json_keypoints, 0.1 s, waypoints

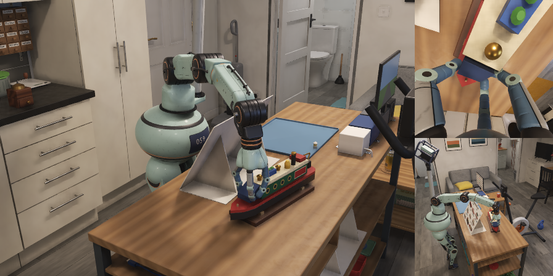R 574 -427 95, 6 -1 -100, 97 -22 6, 40, tips 0 -52 147, 13 9 150, -13 9 150. Base. Camera 1090 -1441 719, -52 77 -37, 84 55 -2
{"arm": {"points": [566.7, -426.6, 215.0, 544.7, -420.6, 93.4, 603.1, -433.9, 97.0], "thumb": [0.0, -52.3, 146.5], "index": [12.7, 9.2, 149.9], "middle": [-13.2, 9.1, 149.8]}, "base": [0.0, 0.0, 0.000]}

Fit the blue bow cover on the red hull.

{"arm": {"points": [566.7, -426.3, 206.9, 552.1, -422.0, 85.7, 596.0, -432.0, 88.5], "thumb": [0.0, -42.6, 145.6], "index": [11.1, 4.5, 148.6], "middle": [-11.1, 3.2, 148.0]}, "base": [0.0, -0.2, -0.001]}
